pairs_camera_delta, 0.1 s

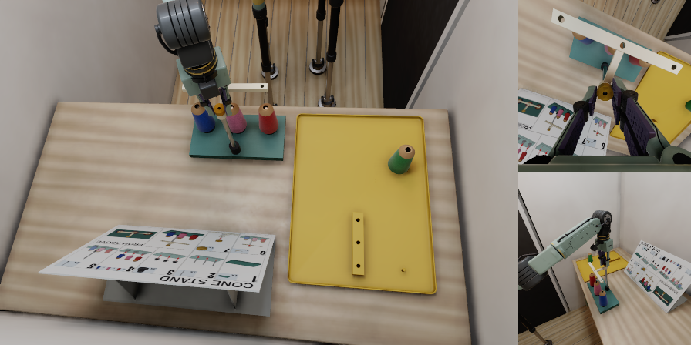R -89 -144 803, 11 36 93, 95 -30 1, 23. Base. Camera 938, -11 -36 -93

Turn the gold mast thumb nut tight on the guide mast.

position x=+1 y=+1 z=+0 rotation rx=+3.0 ry=+9.5 rz=+24.3 grip=-23
